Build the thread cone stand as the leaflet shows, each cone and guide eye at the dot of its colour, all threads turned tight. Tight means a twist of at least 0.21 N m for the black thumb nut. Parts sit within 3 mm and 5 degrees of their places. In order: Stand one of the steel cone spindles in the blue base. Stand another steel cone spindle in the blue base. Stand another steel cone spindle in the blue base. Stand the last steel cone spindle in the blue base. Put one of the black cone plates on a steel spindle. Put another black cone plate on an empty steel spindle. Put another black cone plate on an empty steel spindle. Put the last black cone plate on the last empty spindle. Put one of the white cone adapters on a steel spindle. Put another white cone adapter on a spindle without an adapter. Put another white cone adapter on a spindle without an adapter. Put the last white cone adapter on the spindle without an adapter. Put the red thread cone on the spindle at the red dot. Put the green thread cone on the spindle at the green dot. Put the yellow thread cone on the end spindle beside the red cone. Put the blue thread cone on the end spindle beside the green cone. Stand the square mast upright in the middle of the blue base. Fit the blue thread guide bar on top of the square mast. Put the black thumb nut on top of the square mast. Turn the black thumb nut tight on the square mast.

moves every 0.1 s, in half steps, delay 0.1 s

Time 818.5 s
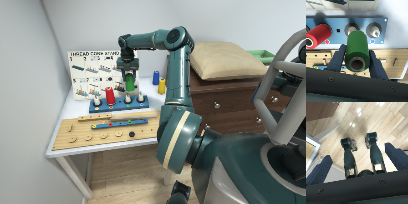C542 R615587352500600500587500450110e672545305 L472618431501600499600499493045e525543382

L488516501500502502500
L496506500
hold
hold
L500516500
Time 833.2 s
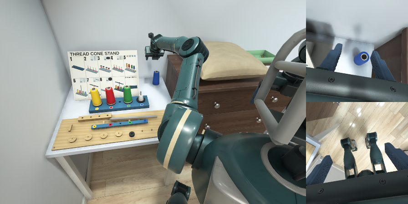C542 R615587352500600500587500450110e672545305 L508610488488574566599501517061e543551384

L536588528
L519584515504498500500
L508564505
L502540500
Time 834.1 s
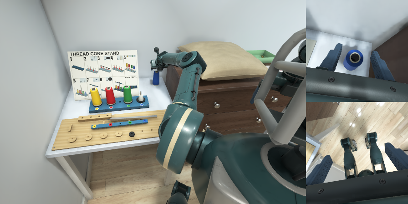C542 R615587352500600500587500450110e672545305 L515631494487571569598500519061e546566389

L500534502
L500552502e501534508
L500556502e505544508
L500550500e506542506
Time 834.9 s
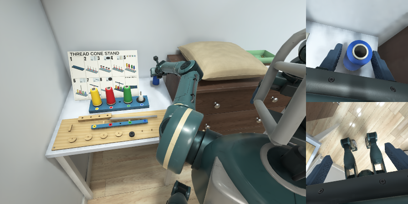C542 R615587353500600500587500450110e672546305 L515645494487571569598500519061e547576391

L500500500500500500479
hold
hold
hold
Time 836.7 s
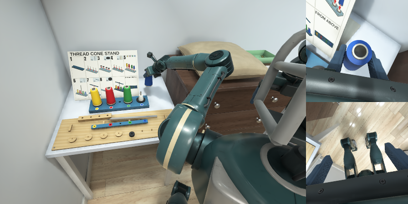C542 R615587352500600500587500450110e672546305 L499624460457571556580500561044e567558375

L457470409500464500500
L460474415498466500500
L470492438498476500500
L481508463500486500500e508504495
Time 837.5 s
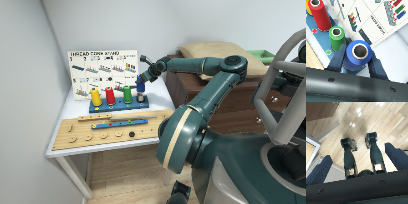C542 R615587352500600500587500450110e672545305 L488619436442571540556499583044e576560369

L500516500500500502500
L500536502
L500552502498500502500
L500558502
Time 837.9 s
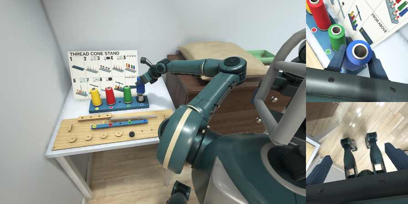C542 R615587352500600500587500450110e672545305 L488623436441571540556500583044e576561369

L500556500
L500548500
L500534500
L502524500
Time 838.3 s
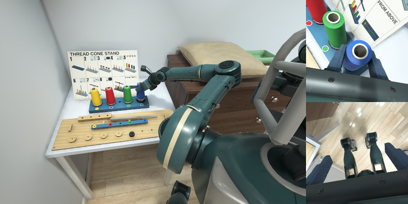C542 R615587353500600500587500450110e672545305 L488634437441571539556501583044e575566372

hold
hold
L500500500
hold
L500500500500500500516
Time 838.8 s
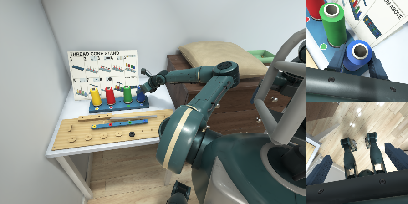C542 R615587352500600500587500450110e672545305 L488637437441571539556501583044e575567373

hold
hold
hold
L500496500
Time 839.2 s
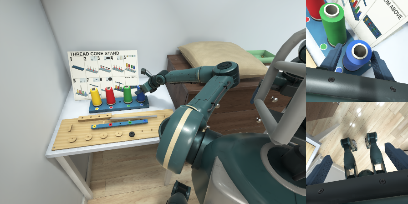C542 R615587352500600500587500450110e672545305 L488637437441571539556501583060e575567373

L500478500
L500454500
L498426498500500498500
L495412490499496492500
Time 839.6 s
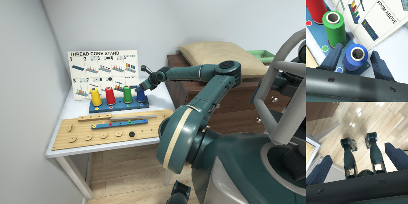C542 R615587353500600500587500450110e672545305 L488629437442571539556501583060e576564371

L483436465494484472500
L474478440489472453461e445430512
L467522424486466441500
L468548420485464437500
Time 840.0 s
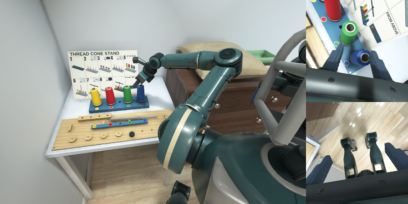C542 R615587352500600500587500450110e672546305 L484621428455585528544493590050e570554371

L470560420485464435500
L472560422485464435500
L473558424485464437500
L473554424485464437500
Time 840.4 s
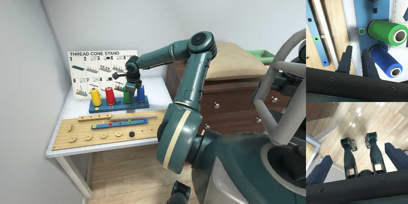C542 R615587352500600500587500450110e672546305 L479633411495599512514489598021e548545379

L473552426486464439500
L475548432488468443500
L482546451491476459500
L490540471494486476500
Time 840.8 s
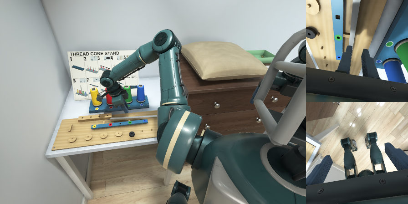C542 R615587352500600500587500450110e672546305 L474643397534594507486498599021e518546384

L495524488497494490500
hold
hold
hold
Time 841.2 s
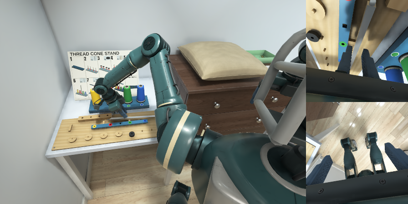C542 R615587352500600500587500450110e672546305 L473648394541591507482500598021e508550385

L496518500
L494534500
L496542500
L498538500
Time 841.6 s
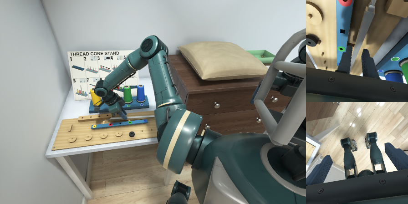C542 R615587352500600500587500450110e672546305 L472652394541591507482500598021e507552385

L500524500
hold
hold
L500500498500500502479
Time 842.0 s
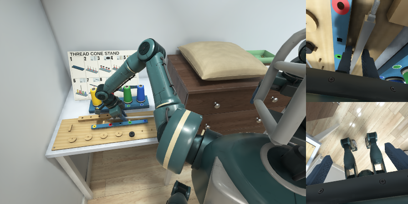C542 R615587352500600500587500450110e672546305 L472656394541591507482500598021e505555386

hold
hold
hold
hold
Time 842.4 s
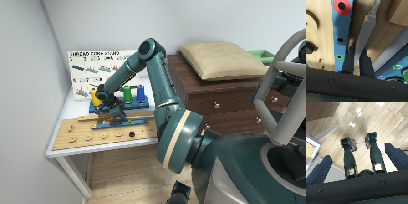C542 R615587352500600500587500450110e672546305 L472656394540591507482500598012e505555386

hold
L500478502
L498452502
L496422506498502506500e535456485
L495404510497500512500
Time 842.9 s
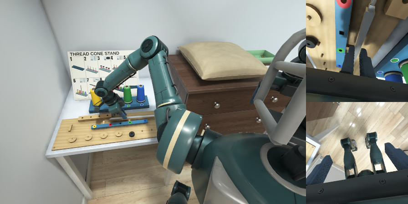C542 R615587352500600500587500450110e672545305 L472647395538592507482500598010e509550385

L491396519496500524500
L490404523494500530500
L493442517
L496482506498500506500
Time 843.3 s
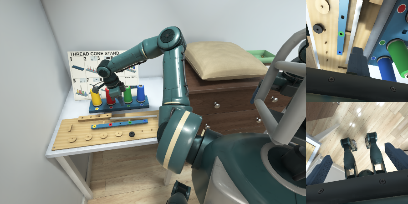C542 R615587352500600500587500450110e672545305 L470630398523597504482500598000e522543383

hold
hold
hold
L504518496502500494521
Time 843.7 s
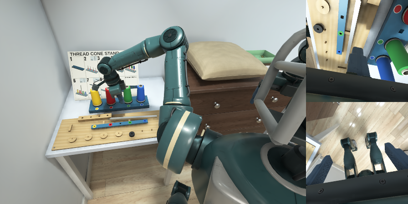C542 R615587352500600500587500450110e672545305 L470629399522597504482500598000e524543382

L509540491501500488500
L513566485503500480500
L515578483504500478500
L513570485505500480500
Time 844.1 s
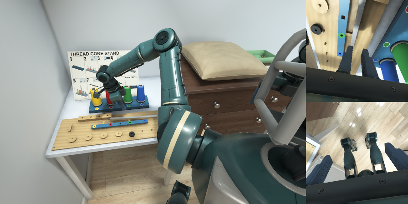C542 R615587352500600500587500450110e672545305 L472639396532594505482501598021e518545384

L511550491503500486500
L506526496
hold
L500500500500500500500
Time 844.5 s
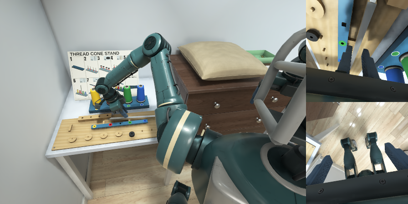C542 R615587352500600500587500450110e672545305 L474648395540591507482500598021e509550385

hold
L500502500
L500518500
L498534500
L498540500
L498538500
